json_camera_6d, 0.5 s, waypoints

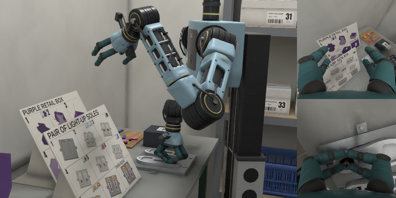R 83 255 1661, -8 99 13, -84 -13 53, 1, tips 19 -9 107, 19 8 106, -19 13 109, -19 -12 109. L -122 -134 1378, -50 42 76, 81 -9 58, 85, tips 19 51 131, 19 -51 131, -19 -51 131, -19 51 131. Base. Camera 592, 3 -98 -19
{"right": {"position": [0.083, 0.255, 1.661], "rotation": [-0.537, 0.067, -0.841, -0.840, -0.133, 0.526], "gripper": 0.001, "thumb": [0.019, -0.009, 0.107], "index": [0.019, 0.008, 0.106], "middle": [-0.019, 0.013, 0.109], "ring": [-0.019, -0.012, 0.109]}, "left": {"position": [-0.122, -0.134, 1.378], "rotation": [-0.312, -0.903, 0.294, 0.810, -0.092, 0.580], "gripper": 0.085, "thumb": [0.019, 0.051, 0.131], "index": [0.019, -0.051, 0.131], "middle": [-0.019, -0.051, 0.131], "ring": [-0.019, 0.051, 0.131]}, "base": [0.000, 0.000, 0.000]}

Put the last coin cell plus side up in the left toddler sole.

{"right": {"position": [0.083, 0.256, 1.662], "rotation": [-0.537, 0.067, -0.841, -0.840, -0.133, 0.526], "gripper": 0.019, "thumb": [0.019, -0.018, 0.109], "index": [0.019, 0.019, 0.110], "middle": [-0.019, 0.019, 0.109], "ring": [-0.019, -0.018, 0.109]}, "left": {"position": [-0.122, -0.134, 1.378], "rotation": [-0.312, -0.903, 0.295, 0.810, -0.091, 0.580], "gripper": 0.086, "thumb": [0.019, 0.051, 0.131], "index": [0.019, -0.051, 0.131], "middle": [-0.019, -0.052, 0.131], "ring": [-0.019, 0.051, 0.131]}, "base": [0.000, 0.000, 0.000]}
